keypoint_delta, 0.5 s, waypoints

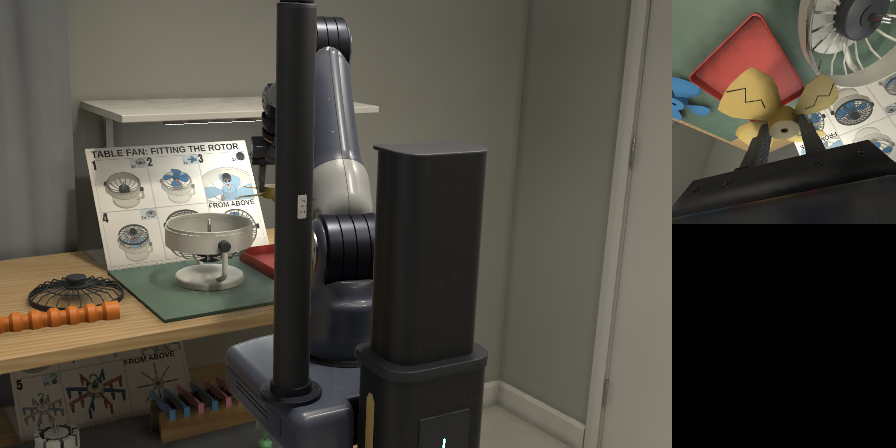R -134 367 1865, -10 91 40, -97 0 -25, 40. Base. Camera 1416, 1 24 97, 100 -3 0

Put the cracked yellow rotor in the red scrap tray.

R554582543492500499511501504 B500500500
